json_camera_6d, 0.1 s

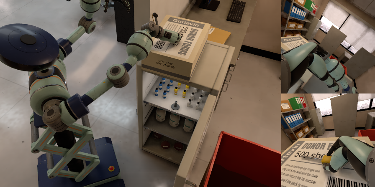R 200 -323 1424, 32 2 95, 90 31 -30, 13, tips 15 28 124, 15 68 125, 6 44 69, -10 41 60. L -121 -432 1235, 24 92 -32, -97 20 -15, 96, tips 15 12 123, 21 -106 124, 4 -106 125, -13 -107 122. Camera 2038, -1 -68 -74
{"right": {"position": [0.200, -0.323, 1.424], "rotation": [0.299, -0.951, -0.083, 0.901, 0.310, -0.305], "gripper": 0.013, "thumb": [0.015, 0.028, 0.124], "index": [0.015, 0.068, 0.125], "middle": [0.006, 0.044, 0.069], "ring": [-0.010, 0.041, 0.060]}, "left": {"position": [-0.121, -0.432, 1.235], "rotation": [0.076, -0.350, -0.934, -0.969, 0.195, -0.152], "gripper": 0.096, "thumb": [0.015, 0.012, 0.123], "index": [0.021, -0.106, 0.124], "middle": [0.004, -0.106, 0.125], "ring": [-0.013, -0.107, 0.122]}}

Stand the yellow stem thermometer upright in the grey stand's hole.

{"right": {"position": [0.200, -0.323, 1.424], "rotation": [0.299, -0.951, -0.083, 0.901, 0.310, -0.305], "gripper": 0.000, "thumb": [0.015, 0.036, 0.122], "index": [0.017, 0.058, 0.123], "middle": [0.006, 0.044, 0.065], "ring": [-0.010, 0.042, 0.057]}, "left": {"position": [-0.121, -0.432, 1.235], "rotation": [0.075, -0.350, -0.934, -0.969, 0.196, -0.151], "gripper": 0.096, "thumb": [0.015, 0.012, 0.123], "index": [0.021, -0.106, 0.124], "middle": [0.004, -0.106, 0.125], "ring": [-0.013, -0.107, 0.122]}}
